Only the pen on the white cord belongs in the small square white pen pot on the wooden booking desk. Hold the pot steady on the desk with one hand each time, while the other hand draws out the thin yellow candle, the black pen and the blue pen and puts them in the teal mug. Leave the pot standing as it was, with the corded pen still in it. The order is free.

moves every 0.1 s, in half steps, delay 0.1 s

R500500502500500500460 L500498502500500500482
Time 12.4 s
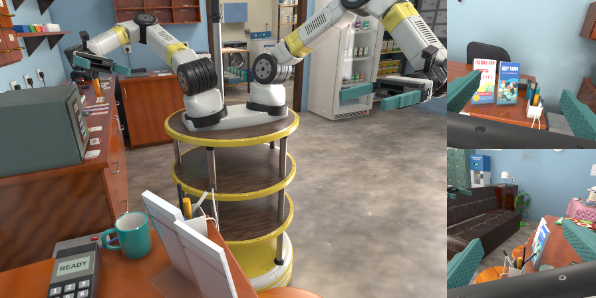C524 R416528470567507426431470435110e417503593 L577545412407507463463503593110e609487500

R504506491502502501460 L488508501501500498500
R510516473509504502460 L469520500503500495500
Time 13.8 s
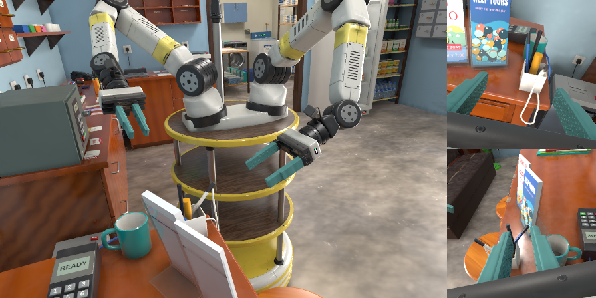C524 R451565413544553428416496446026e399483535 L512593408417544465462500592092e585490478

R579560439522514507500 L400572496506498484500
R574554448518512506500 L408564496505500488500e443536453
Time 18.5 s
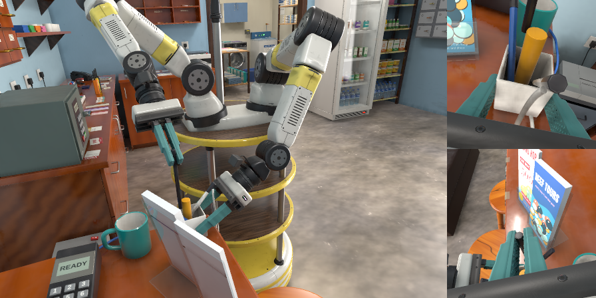C524 R471567394536564433412500453009e414471505 L477619403422553467461500592062e565510460

R446462474503498497500
R428476467503500497500
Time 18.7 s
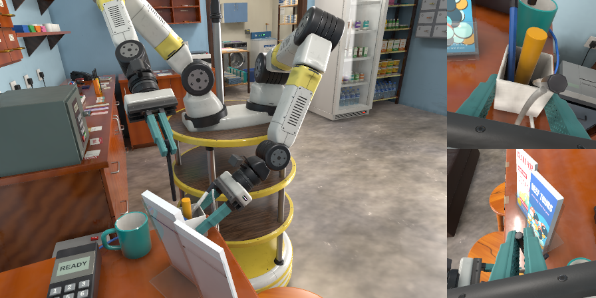C524 R466562391537565434412501452009e425463504 L477619403422553467461500592062e565510460

R415492464503500497500
R413510464503500497500
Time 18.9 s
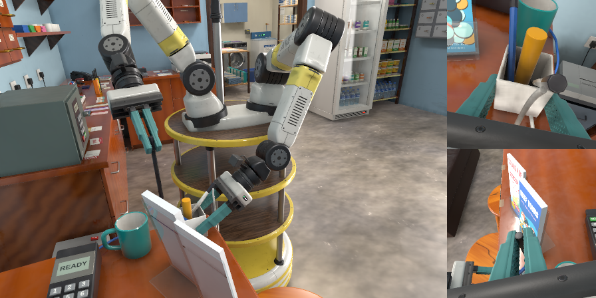C524 R460560388538565434412503452009e428463503 L477619403422553467461500592062e565510460

R421524466504502499500
R442532475502502500500e453540471
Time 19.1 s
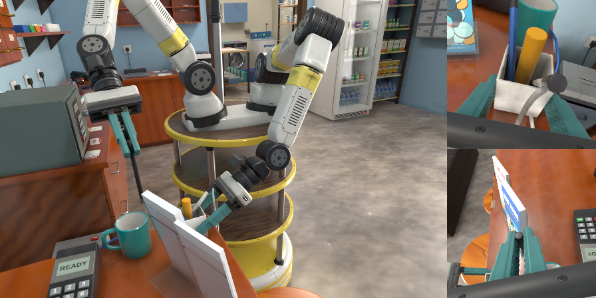C524 R450561384539566435412505452009e425465500 L477619403422553467461500592062e565510460

R466532486e458538480
R482518494500500500500e478522487
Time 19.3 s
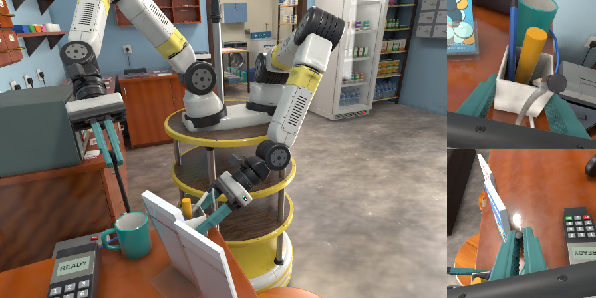C524 R442566380539566436412506453009e419471496 L477619403422553467461500592062e565510460

Re494508491
hold
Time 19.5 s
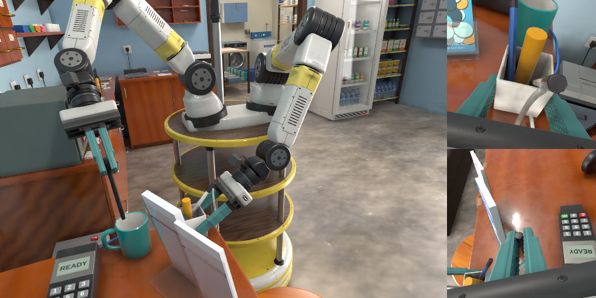C524 R441568380539566436412506452009e418471496 L477619403422553467461500592062e565510460

hold
R502518501502500500500
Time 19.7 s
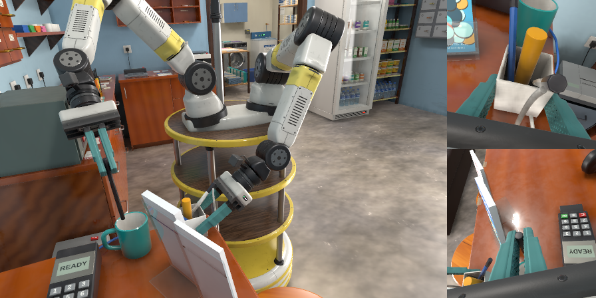C524 R441568380539566436412506452009e418472496 L477619403422553467461500592062e565510460

R502540500504500499500
R499556496505500497500
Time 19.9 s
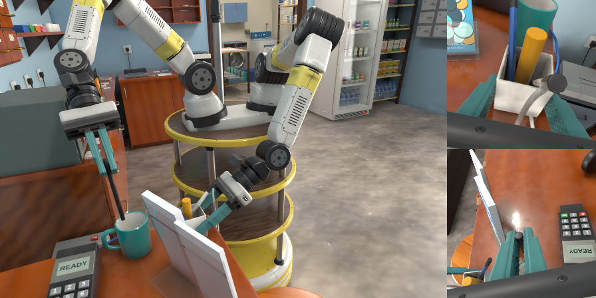C524 R441569380539567437412506452009e417472495 L477619403422553467461500592062e565510460

R497566497505500497500
R500568498505500497500e463552468
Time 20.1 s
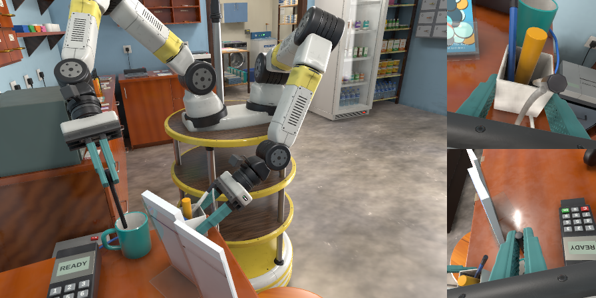C524 R440578379541568439412509453009e412479490 L477619403422553467461500592062e565510460

R500564500506500499500e468550471
R500550502
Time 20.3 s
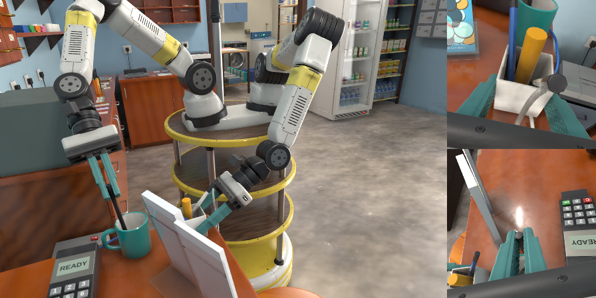C524 R440586378542569440413512453009e408485487 L477619403422553467461500592062e565510460

R503534503502500500517
R503516505500500500500
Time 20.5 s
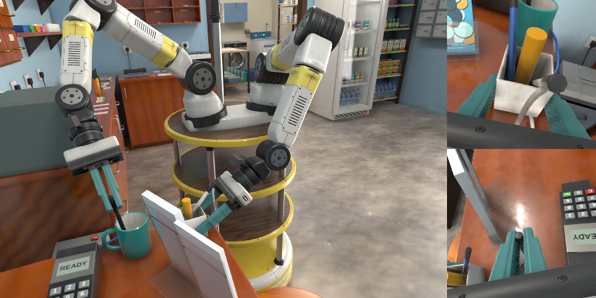C524 R440590378542569441413512453009e407486487 L477619403422553467461500592062e565510460

R501504504
hold
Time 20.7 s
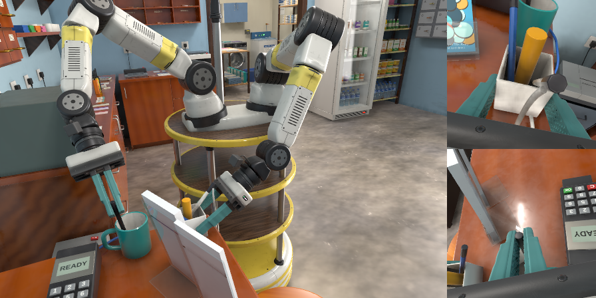C524 R441592378542569441413512453009e406488486 L477619403422553467461500592062e565510460

hold
hold
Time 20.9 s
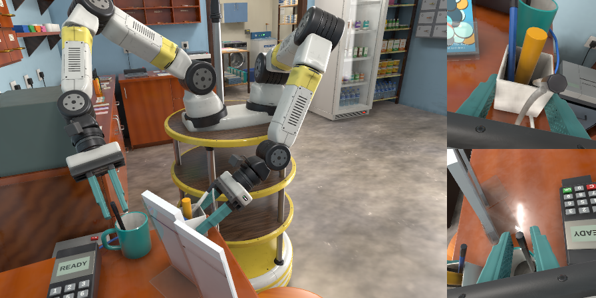C524 R440592379542569441413512453026e405488486 L477619403422553467461500592062e565510460

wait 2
R496476509
R491454515
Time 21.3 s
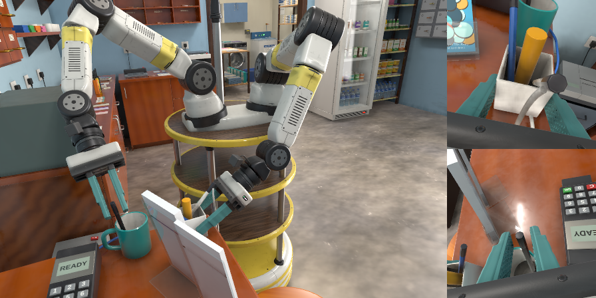C524 R440592379542569441413512453026e406487487 L477619403422553467461500592062e565510460

R491438521501502498500
R496434524503504495504
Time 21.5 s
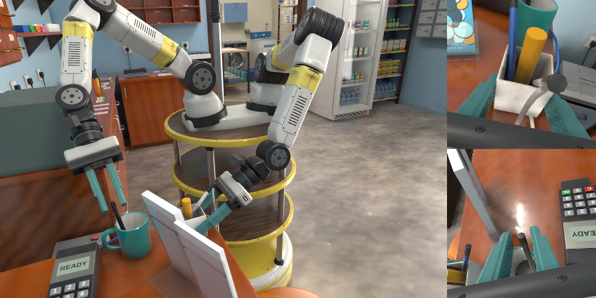C524 R439588380541569441413512453026e407484489 L477619403422553467461500592062e565510460

R513450519506512490500
R531472515508520483500
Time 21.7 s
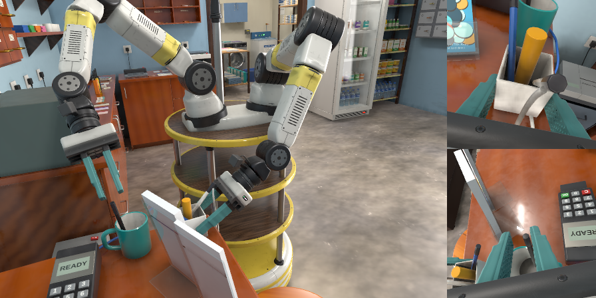C524 R439579383542569441412515456026e412477493 L477619403422553467461500592062e565510460

R538488513509524479500
R540494511509524479500
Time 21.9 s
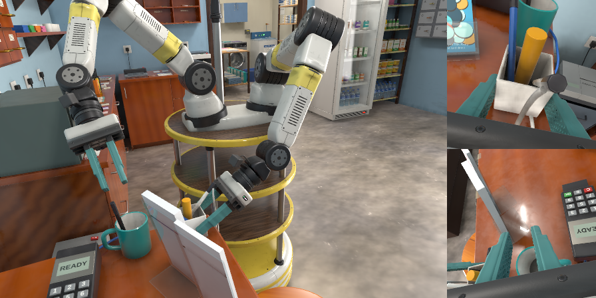C524 R443577384541568440410523464030e413476495 L477619403422553467461500592062e565510460

R542498510509524479500
R542502510509524479500
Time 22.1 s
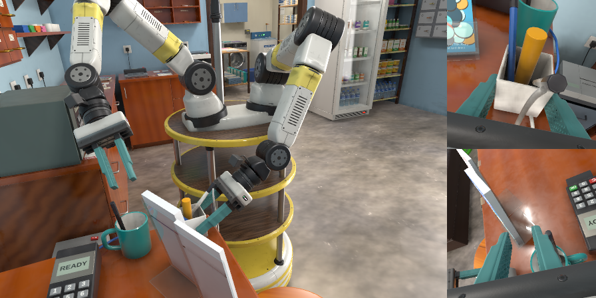C524 R447577385541567438409531473030e413475495 L477619403422553467461500592062e565510460

R542510510509524479500
R542518510509524479500
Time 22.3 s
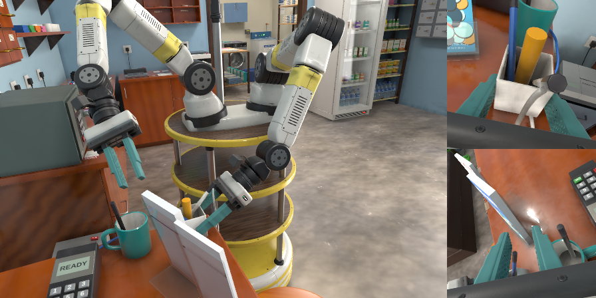C524 R451577385541566437409538481030e413476496 L477619403422553467461500592062e565510460

R537536509510522481500
R533554508508518483500
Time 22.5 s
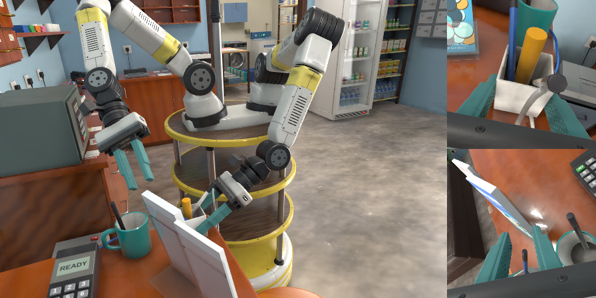C524 R455580386540565436411545491030e409479496 L477619403422553467461500592062e565510460

R525554508505514486500
R516544506502510491500
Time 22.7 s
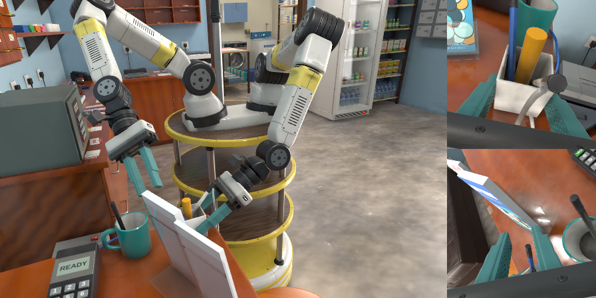C524 R459587387540565435415553500030e397495495 L477619403422553467461500592062e565510460

R509524504
R505506503
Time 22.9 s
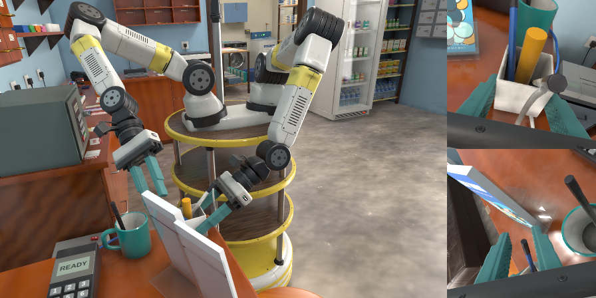C524 R461592387539564434416555503030e393502494 L477619403422553467461500592062e565510460

hold
hold
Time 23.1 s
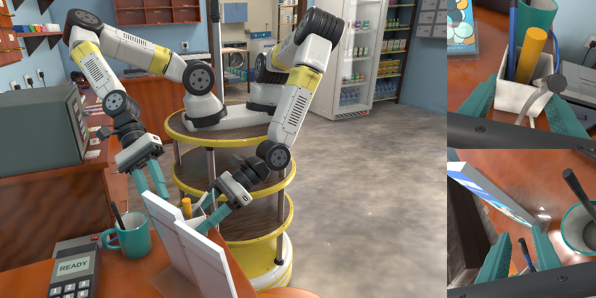C524 R461592387539564434416555503030e393502494 L477619403422553467461500592062e565510460

R511512501
R519526501
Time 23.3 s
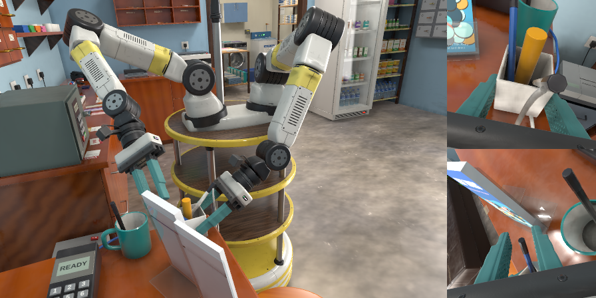C524 R462593387539564434416555503030e392504494 L477619403422553467461500592062e565510460

R523532500
R523530500
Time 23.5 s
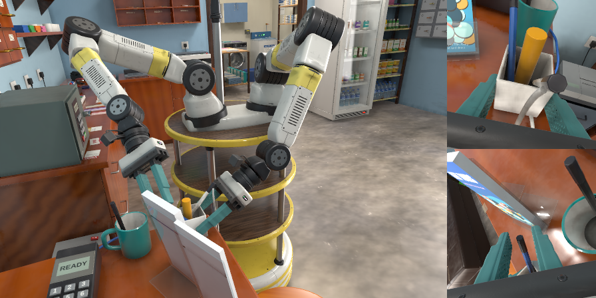C524 R463596387539564434416555503030e391507493 L477619403422553467461500592062e565510460

R523530500
R521526501500498502500
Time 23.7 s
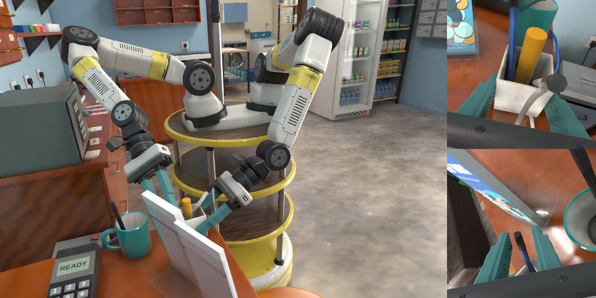C524 R466600386539564434416555503030e389513491 L477619403422553467461500592062e565510460

R513516503
R505504503
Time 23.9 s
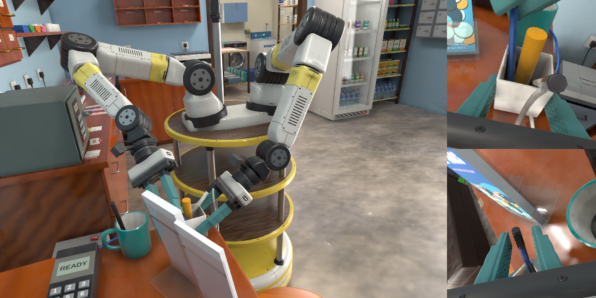C524 R468603386540564435416554503030e388518489 L477619403422553467461500592062e565510460

hold
R500496502500500500470
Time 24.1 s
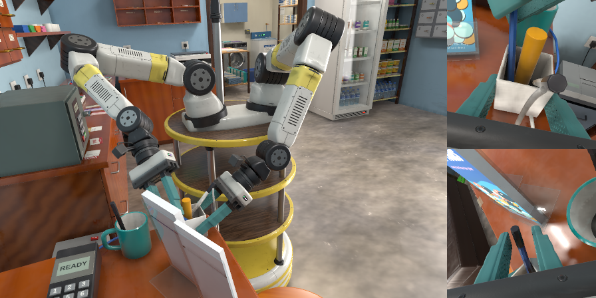C524 R468603386539564435416554503030e388518489 L477619403422553467461500592062e565510460

hold
hold
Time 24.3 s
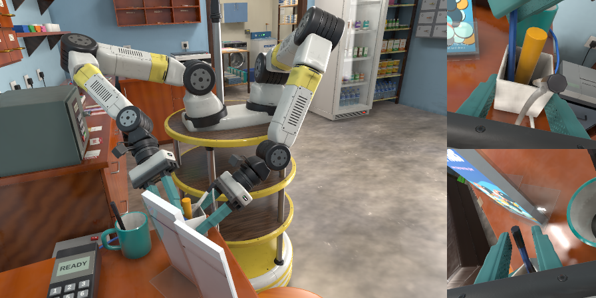C524 R468603386539565435416554503030e388518489 L477619403422553467461500592062e565510460

hold
hold
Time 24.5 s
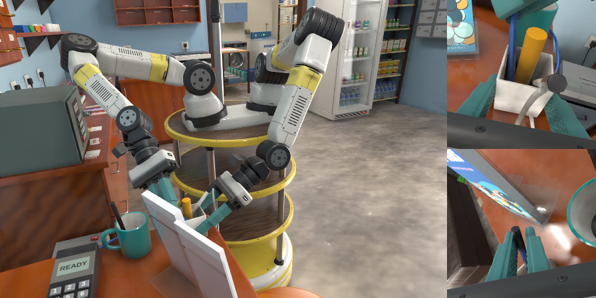C524 R468603386540564435416554503010e388518488 L477619403422553467461500592062e565510460

R500500502
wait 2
R490482494
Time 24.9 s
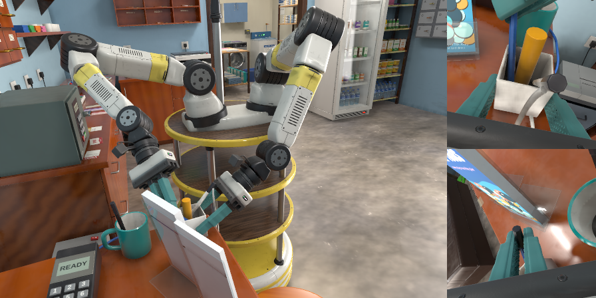C524 R468603386540565435416554503009e388518488 L477619403422553467461500592062e565510460

R482464486
R477452481
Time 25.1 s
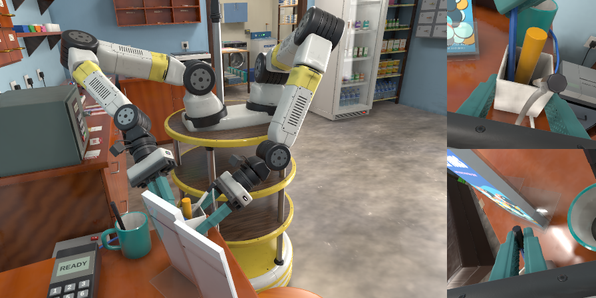C524 R466599385539565435416554503009e390512489 L477619403422553467461500592062e565510460

R475446482
R472442480
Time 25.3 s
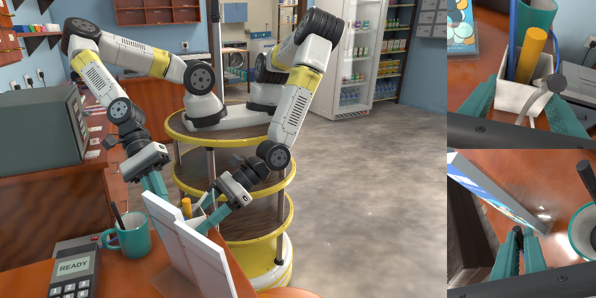C524 R464595383539565435416554503009e392508489 L477619403422553467461500592062e565510460

R472442480498500500500
R473444484492496508500
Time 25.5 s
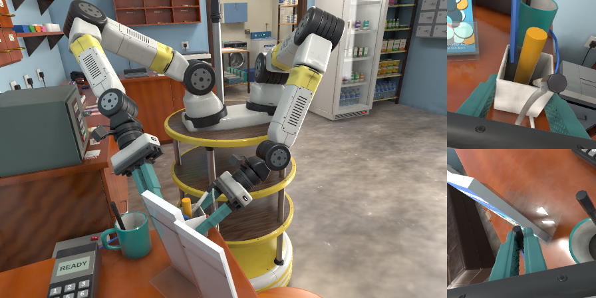C524 R460587380539564434416554502009e401492489 L477619403422553467461500592062e565510460

R475450490486492518500
R478460495481488521500
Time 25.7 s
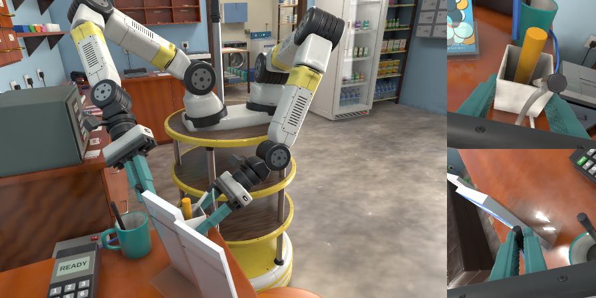C524 R457583379538564433414550499009e403489490 L477619403422553467461500592062e565510460

R484470500479486522500
R484476504479488524500
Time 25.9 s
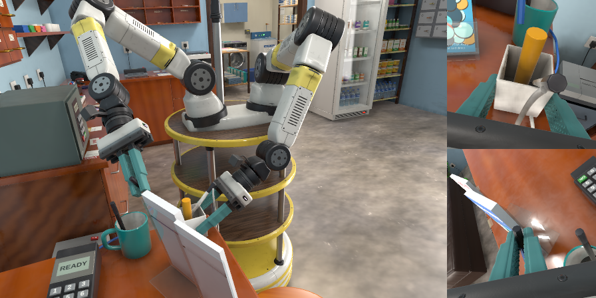C524 R455579378536561430409540489009e402488494 L477619403422553467461500592062e565510460

R487478505477488524500
R489480507477488524500
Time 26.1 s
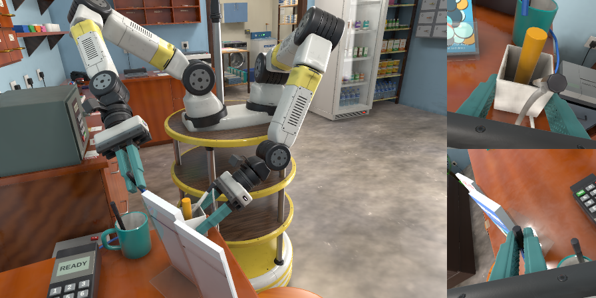C524 R453577378533560427407532484009e400489496 L477619403422553467461500592062e565510460

R489480507479488524500
R491480506479486524500
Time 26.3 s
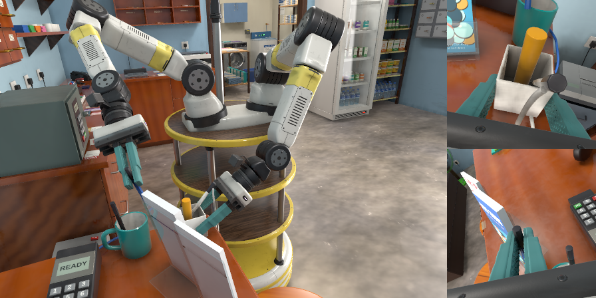C524 R452574379531556423405519476009e395495501 L477619403422553467461500592062e565510460

R491480506479486522500
R491482506479488522500
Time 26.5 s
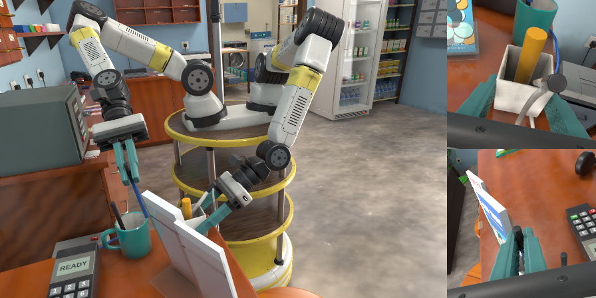C524 R451573379531554421405511471009e394496502 L477619403422553467461500592062e565510460

R491484506480490519500
R497490505488494511500
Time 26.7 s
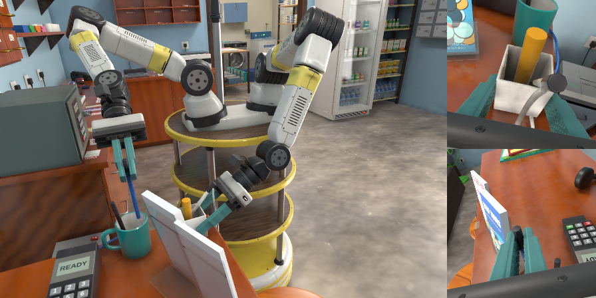C524 R450571380530550419406501466009e391499505 L477619403422553467461500592062e565510460

hold
hold
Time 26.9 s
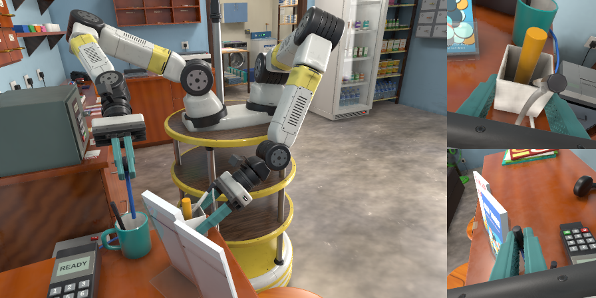C524 R449571380530548418407497465009e389502506 L477619403422553467461500592062e565510460

R502516501500500502500
R504538499503500503500
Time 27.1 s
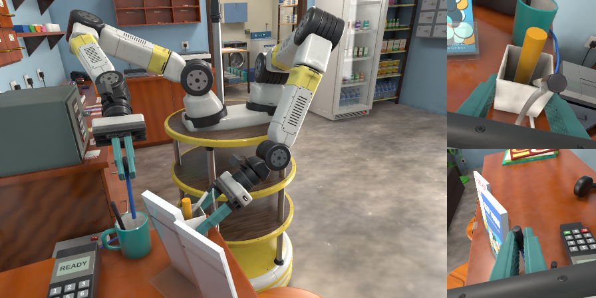C524 R449572380529549418407496464009e389503505 L477619403422553467461500592062e565510460

R506558499505500505500
R506568499506500507500
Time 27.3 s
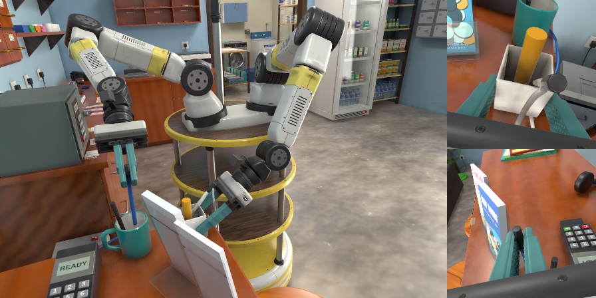C524 R450576379529550418407496464009e388504504 L477619403422553467461500592062e565510460

R506570499504500507500e495542462
R504564501503502505500
